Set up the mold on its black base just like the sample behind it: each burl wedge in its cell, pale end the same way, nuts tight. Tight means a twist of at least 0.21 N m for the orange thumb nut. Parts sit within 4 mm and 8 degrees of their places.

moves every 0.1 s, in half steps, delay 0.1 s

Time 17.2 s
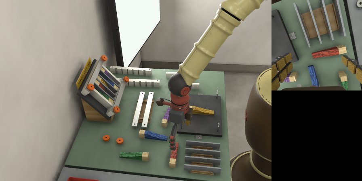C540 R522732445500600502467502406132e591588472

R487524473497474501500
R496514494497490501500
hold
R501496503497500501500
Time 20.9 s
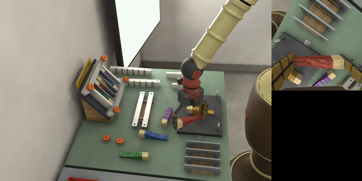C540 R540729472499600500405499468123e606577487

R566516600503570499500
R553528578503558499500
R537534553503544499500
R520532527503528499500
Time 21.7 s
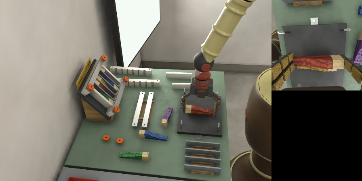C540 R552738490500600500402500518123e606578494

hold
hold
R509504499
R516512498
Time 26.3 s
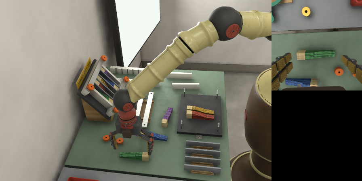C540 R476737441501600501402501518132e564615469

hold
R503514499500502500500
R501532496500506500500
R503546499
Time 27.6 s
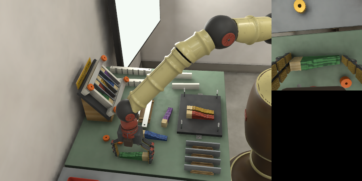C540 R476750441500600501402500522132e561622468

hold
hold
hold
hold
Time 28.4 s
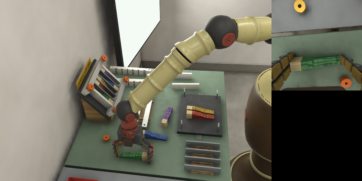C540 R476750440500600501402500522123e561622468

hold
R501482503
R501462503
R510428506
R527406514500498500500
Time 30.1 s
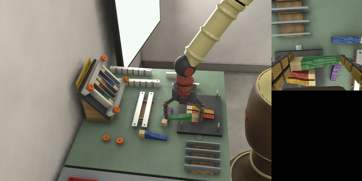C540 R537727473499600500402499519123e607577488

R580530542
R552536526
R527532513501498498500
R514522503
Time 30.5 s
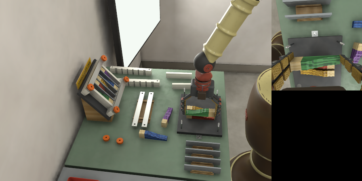C540 R552734481500600500402500519123e609577490

R506510500
hold
hold
hold
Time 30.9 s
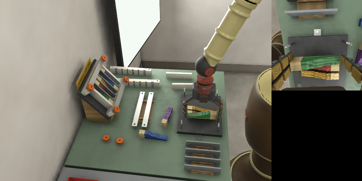C540 R552737481500600501402500518123e608578490

R499506502
R497518501
R498536499
R498544499
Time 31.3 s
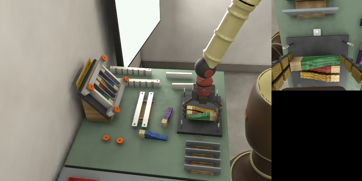C540 R552741481501600501402501518123e604580489

R497534501
R495514502
hold
hold
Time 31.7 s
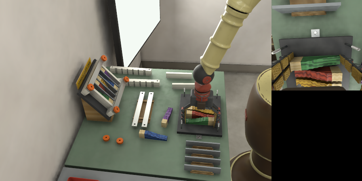C540 R551746481500600501402500518123e600584489

hold
R502498501
hold
R501496503
R503494503
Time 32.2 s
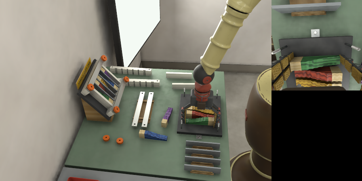C540 R551746481500600501402500518123e600584489

R503496503
hold
hold
hold
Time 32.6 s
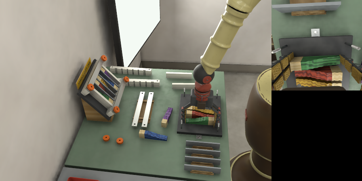C540 R551746481500600501402500518123e600584489

R501498503500502500514
hold
R504496501500500500500
hold
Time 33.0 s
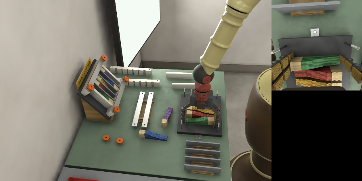C540 R551746481500600501402500519125e600584489

hold
hold
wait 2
R499482502
R497462501
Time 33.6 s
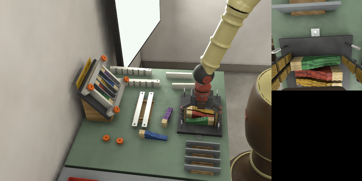C540 R551746481500600501402500518132e600584489

R488438498
R475428493
R437440486500502500500
R402462482
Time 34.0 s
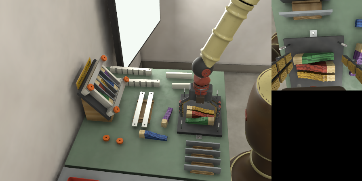C540 R547734480500600501402500519132e606578490

R383482476501504498500
R380490473500504500500
R384498468
R388502463499502502500
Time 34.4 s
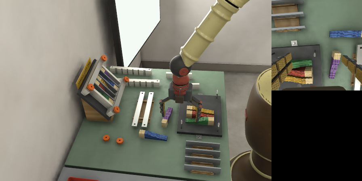C540 R522731474501600501402501521132e591586486

R396510464499504502500
R407520469
R437526480499502504500
R467526492
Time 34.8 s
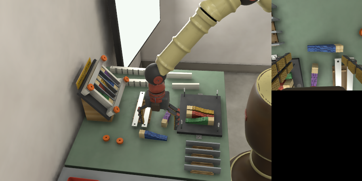C540 R501734467502600501403502523132e578596482

R492514499
R501502503
hold
hold
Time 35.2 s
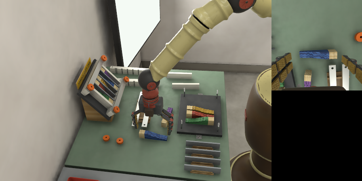C540 R498737467501600501403501523132e577598482

R500514500
R498532499500498500500
R500548500
R502550501
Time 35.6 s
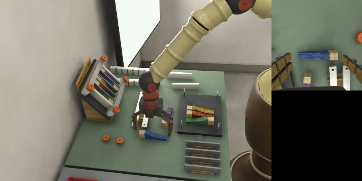C540 R497742466501600501403501522132e574602481

R504540501
R502524501
R501508503
hold
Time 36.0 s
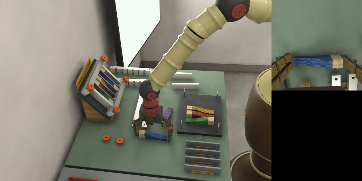C540 R497750466501600501403501522132e571606481

hold
R502496501500500500481
hold
hold
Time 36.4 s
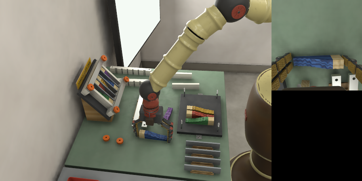C540 R497750466501600501403501522132e571606481

hold
hold
hold
hold
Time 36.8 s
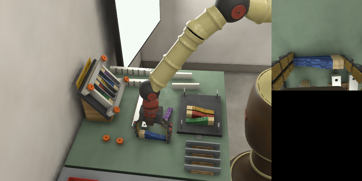C540 R497750466501600501403501522123e571606481

hold
hold
hold
hold
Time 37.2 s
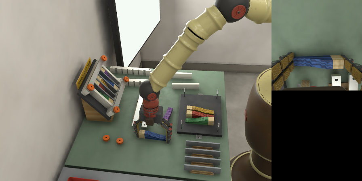C540 R497750466501600501403501522123e571606481

hold
R502480501499506502500
R501462503499518502500
R508438507500544500500
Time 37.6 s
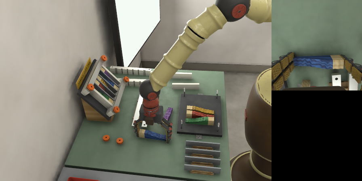C540 R497748466500600500403500526123e572605481

R520426516500568500500
R532426523500582500500
R544436530501588498500
R558454539499590497500
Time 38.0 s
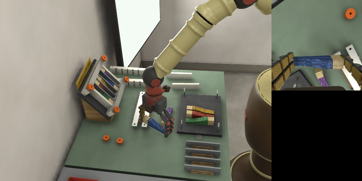C540 R504733471500600500434500575123e582593485

R568470547498590499500
R575484550501590498500
R576490548501590498500
R574494548501590498500
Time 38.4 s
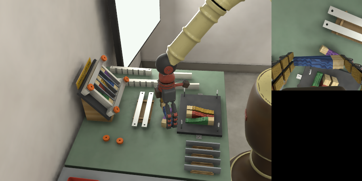C540 R518729481500600499495501600123e592585490

R571494549501590498500
R569496550501590498500
R571498551501590498500
R571494551500590500500
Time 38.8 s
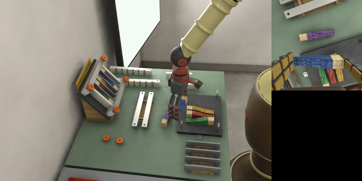C540 R533729491500600499558501581123e601580495

R571490551500590500500
R573498550501590498500
R571508549501588498500
R564526544501588498500
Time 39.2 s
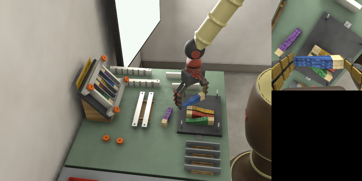C540 R548730501499600499596501528123e610576499

R558542539501584498500
R537556525501560498500
R517558513503534499500
R502546505
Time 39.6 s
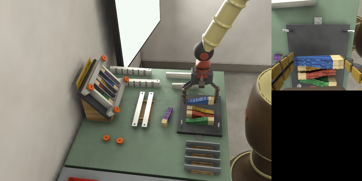C540 R556740507500600499599500483123e606580502

R501528503
R502510501499500502500
hold
hold
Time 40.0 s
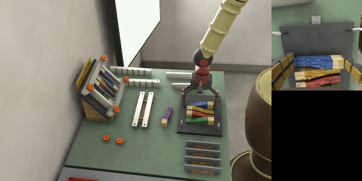C540 R556745507500600500598500481123e603582503

hold
R504500500
R506502500
R506504500
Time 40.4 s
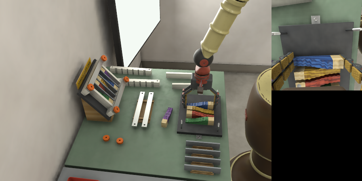C540 R556745506500600500598500481123e603582503

R504504501
hold
hold
R502496501
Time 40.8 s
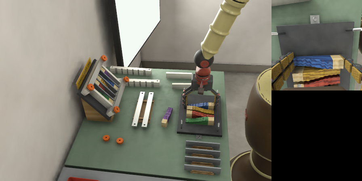C540 R556746506500600500598500481123e603583503

hold
R502496501500498500514
hold
hold
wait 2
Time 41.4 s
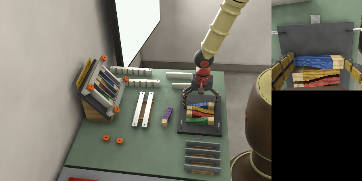C540 R556746506500600500598500482123e603583503

hold
hold
hold
hold
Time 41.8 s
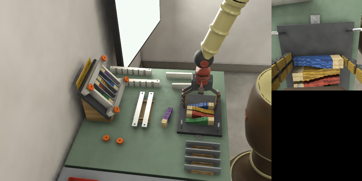C540 R556746506500600500598500482132e603583503

hold
R502484501
R500466500
R487448499499486502500
R473442498500470500500
R448454491500446500500
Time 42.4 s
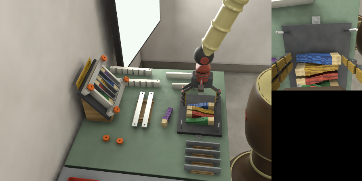C540 R554739506499600500599501489132e608578502

R427472483500426500500
R416486478501416498500
R416492478500416500500
R419494477498418499500
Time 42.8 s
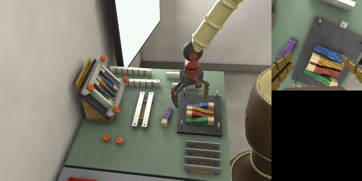C540 R539734502500600500591500541132e600581500

R421496478497418501500
R422500479499420502500
R430506482499428502500
R447510486499448502500
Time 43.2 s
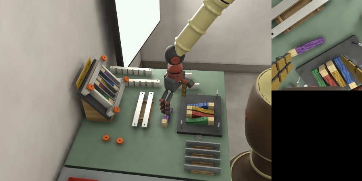C540 R522734498501600500552500585132e590587497

R466512493499468502500
R488508498499486502500
hold
hold
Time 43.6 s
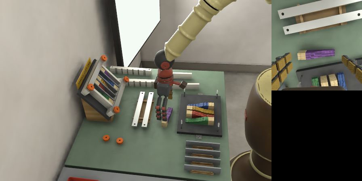C540 R515737496501600500533500594132e586590497

hold
R501514503
R501532503
R503548503500502500500
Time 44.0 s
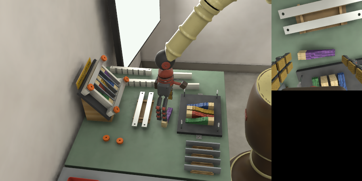C540 R515737496501600500533500594132e586590497

R503550503499502502500
R503542503
R504526501
R502510501
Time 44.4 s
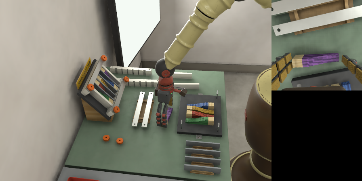C540 R515749496501600499534500594132e580597497

hold
hold
R502496501500500500481
hold
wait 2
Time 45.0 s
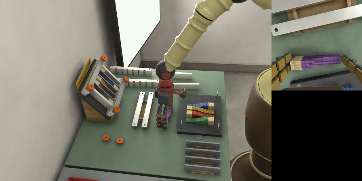C540 R515750496501600499534500594132e580597497

hold
hold
hold
hold
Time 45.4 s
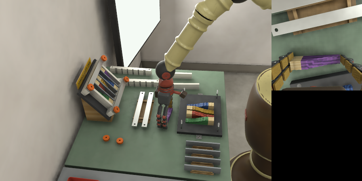C540 R515750496500600499534500594123e580597497

hold
hold
hold
hold
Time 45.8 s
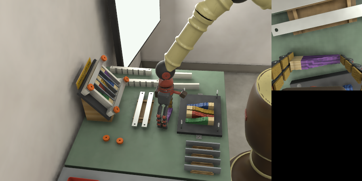C540 R515750496501600499534500594123e580597497

R503480503500506500500
R507460505500516500500
R526436516499540502500
R551426528500566500500
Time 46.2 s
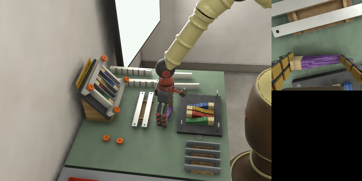C540 R516745497500600500542500591123e585592498

R579436539500582500500
R599458544499588497500
R605482549499590497500
R605494551501590498500
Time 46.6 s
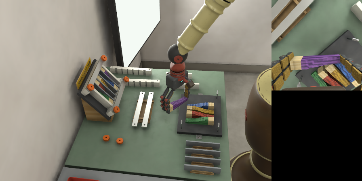C540 R533734505499600499586502551123e601581502

R606506547501590498500
R601514539501584498500
R572530525501558498500
R539544515501530498500
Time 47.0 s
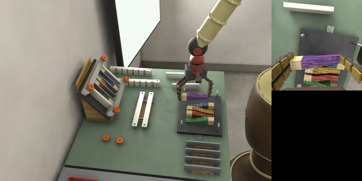C540 R554736513498600499600501490123e609578506

R514544508
R503530503501502498500
R501512503
R504500501
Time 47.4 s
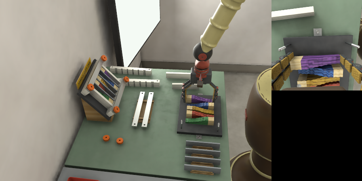C540 R556744515500600499598500483123e604582507

hold
hold
R507500498
R510504495500502500500
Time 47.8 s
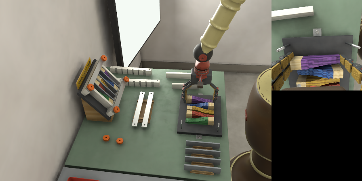C540 R557744515500600500598500483123e604582507

R510506497
hold
R501500503
hold
